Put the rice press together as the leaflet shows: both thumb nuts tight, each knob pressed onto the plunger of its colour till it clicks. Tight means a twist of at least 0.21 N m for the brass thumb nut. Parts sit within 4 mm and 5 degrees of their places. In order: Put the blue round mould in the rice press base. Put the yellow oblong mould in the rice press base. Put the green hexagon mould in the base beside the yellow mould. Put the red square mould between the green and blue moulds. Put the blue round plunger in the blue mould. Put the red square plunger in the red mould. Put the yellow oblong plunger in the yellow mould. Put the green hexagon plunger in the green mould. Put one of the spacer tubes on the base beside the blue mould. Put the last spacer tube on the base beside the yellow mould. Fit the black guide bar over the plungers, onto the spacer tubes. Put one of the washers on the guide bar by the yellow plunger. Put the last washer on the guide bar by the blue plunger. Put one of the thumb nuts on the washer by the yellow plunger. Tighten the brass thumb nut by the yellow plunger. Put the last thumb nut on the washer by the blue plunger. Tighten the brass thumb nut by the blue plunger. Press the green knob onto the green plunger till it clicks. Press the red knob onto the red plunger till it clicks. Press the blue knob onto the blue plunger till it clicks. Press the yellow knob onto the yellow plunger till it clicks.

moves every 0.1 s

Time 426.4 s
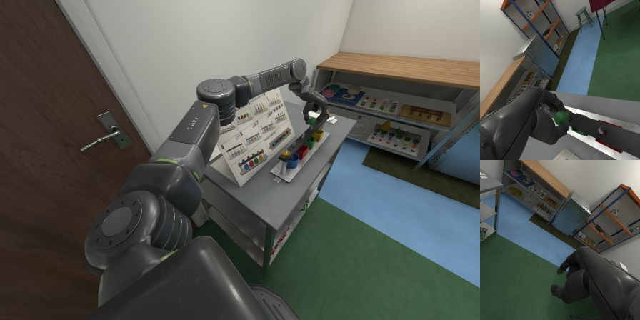C545 R641549224500600501576499565012t514528625i515566626m506543574r490541566l478539560e601532139 L565593393502600502400502495020t514469624i524435625m506434624r490457555l478458551e479545346 E550541

L499510499t504474490i498513496
L499510500t504473489
L498510500t504471488i498513495m500514494
Li498514495
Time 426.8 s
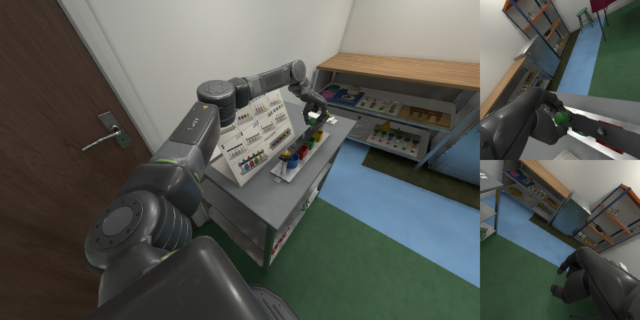C544 R641549224500600501576499565012t514528625i515566626m506543574r490541566l478539560e601532139 L566593393503600502400503495019t514469624i523436624m506435624r490457555l478458551e479546347 E550541

Lt504470488
Lt505468486i498515495m499515494
L498507499t505467485
L498502500t505467486
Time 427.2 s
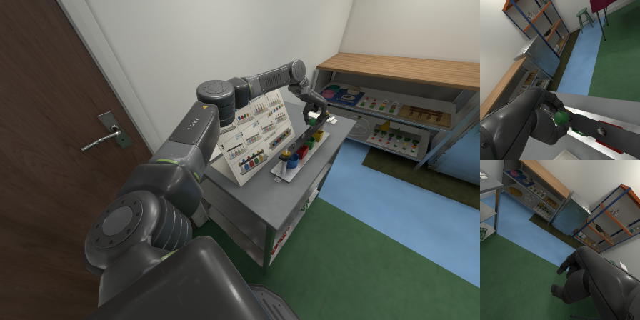C544 R641549224500600501576499565012t514528625i515566626m506543574r490541566l478539560e601532139 L565593393503600502400503495019t515469623i524436624m505435624r490457555l478458551e479546347 E550541

L499498500t505468486
L499493500
L499491499t504470487i498515495
Lt503477492i498511497m501512496e501493499
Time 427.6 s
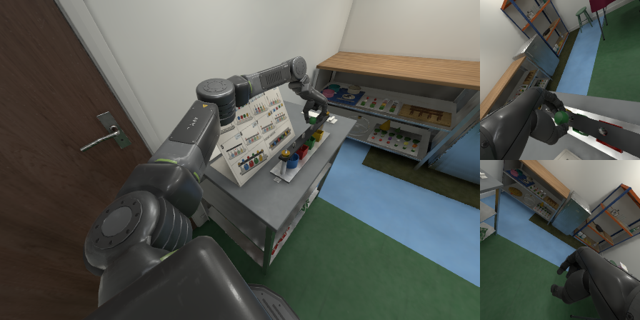C545 R641549224500600500576500565012t514528625i515566626m506543574r490541566l478539560e601532138 L565591392502600502400502495019t515469624i524436624m505435624r490457555l478458551e479544346 E550541

Lt502481494i498509498m501510497
hold
Lt501482494m500510496
L499500500t501483495i499509497m500509496
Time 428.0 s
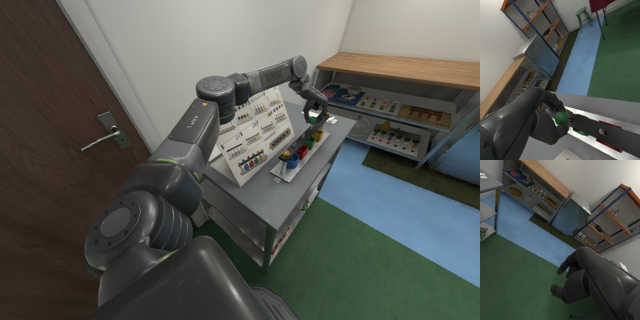C545 R641549224500600501576499565012t514528625i515566626m506543574r490541566l478539560e601532139 L565591392502600502400502495020t515470624i523435625m507434625r490457555l478458551e479543346 E550541

L500502501501500501500i499508497
L500504501
L500507500t502481494
L500508500501500500500t502480493i498509497
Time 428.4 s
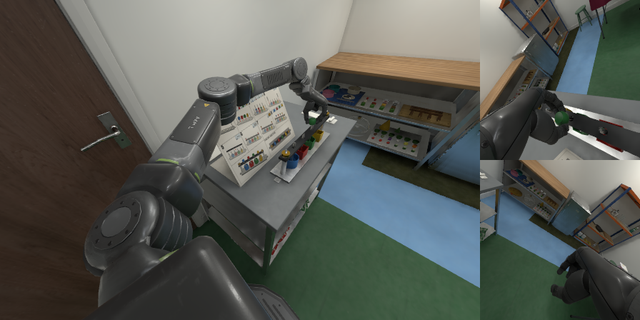C545 R641549224500600500576499565012t514528625i515566626m506543574r490541566l478539560e601532139 L565593393501600503400501495020t515470624i524436624m507435624r490457555l478458551e480544346 E550541

L499508500t502479493m499510497
L499510500t503474490i498511497m499512495
L499511500t504468487i498514496m499514494
Lt504465484i498516495m499516493
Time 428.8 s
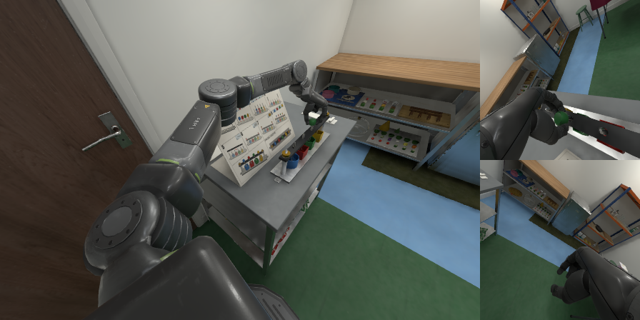C544 R641549224500600501576499565012t514528625i515566626m506543574r490541566l478539560e601532139 L566593394502600504400502495020t515470624i523436624m506435624r490457555l478458551e480545346 E550541

hold
Li498515495
Lt505467485
L499507500t504468487i498514496m500515494
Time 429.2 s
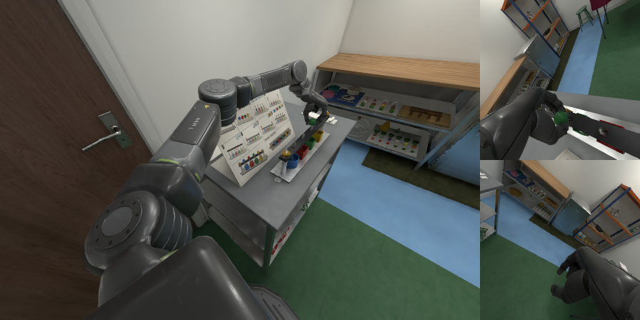C544 R641549224500600501576499565012t514528625i515566626m506543574r490541566l478539560e601532139 L566593394502600504400503495019t514469624i523436624m506435624r490457555l478458551e480545346 E550541

L499502500t504470487i498513496m500514494
L499498500t504471488
L499494500t504472489i498512496m500513495
L499492500t503473490
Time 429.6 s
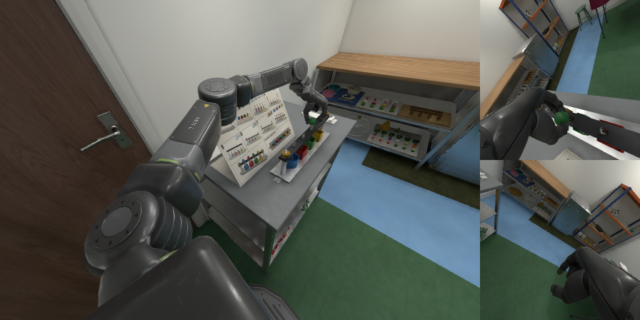C545 R641549224500600500576500565012t514528625i515566626m506543574r490541566l478539560e601532139 L565592393501600503400501495019t515470624i523436625m506435624r490457555l478458551e480544346 E550541

Lt502481494i499508498m500509497
L498496499t501483495i499507498m500508497
L498498499t501483495
hold
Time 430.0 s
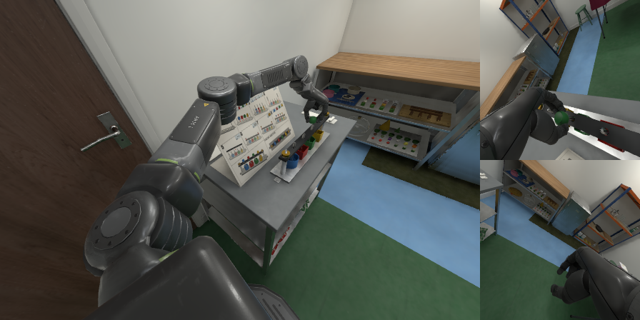C545 R641549224500600501576499565012t514528625i515566626m506543574r490541566l478539560e601532139 L565591393501600503400501495020t515470624i523435625m507434625r490457555l478458551e480543346 E550541

L499500499t502482494i499508498
L499502499501500501500
L498505499t502480493m499509496
L499507499501501501500
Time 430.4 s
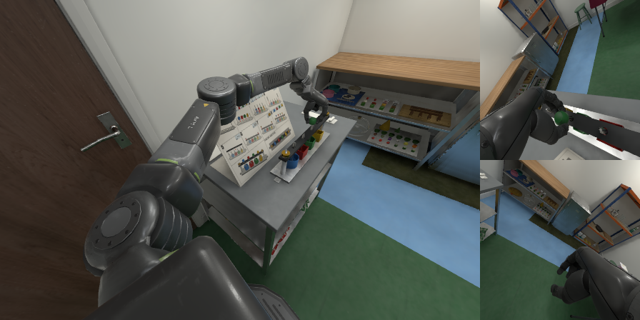C545 R641549224500600501576499565012t514528625i515566626m506543574r490541566l478539560e601532139 L565593393500600504400500495020t515470624i523435625m506434624r490457555l478458551e480544346 E550541

L498508500501500500500i499510497m500510496
L499508500t502480493m500511496
L499510500t502475491i498512496m500512495
L499510500t503472489i498513496m499514495
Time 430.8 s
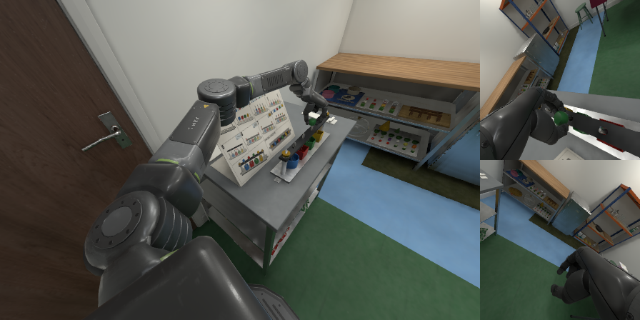C544 R641549224500600501576499565012t514528625i515566626m506543574r490541566l478539560e601532139 L566593394501600505400501495019t514470624i523436624m506435624r490457555l478458551e480545346 E550541

Lt504468486i498514495m499515494
Lt505467486i498514495
Lm500515494
hold
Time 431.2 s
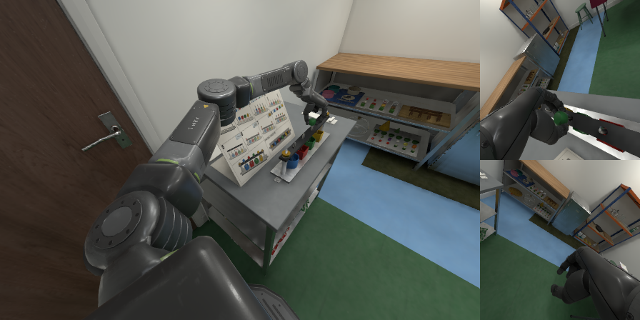C544 R641549224500600501576499565012t514528625i515566626m506543574r490541566l478539560e601532139 L566593394501600505400501495019t514470624i524437624m506435624r490457555l478458551e480545346 E550541

L498507500t504468487i498513496
L498502500t504469487m500514495
L499498500t504470488i498512496
L499494500t504472489m499513495
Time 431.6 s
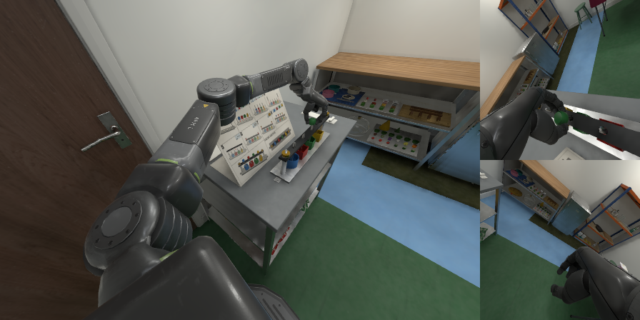C545 R641549224500600500576500565012t514528625i515566626m506543574r490541566l478539560e601532139 L565593393500600505400500495019t514469624i524436624m507434624r490457555l478458551e479544346 E550541

L499492499t504473489i498512496
Lt503480493i498508497m500510496
L498496499t502483495i498507498m500509497
Lm500509497
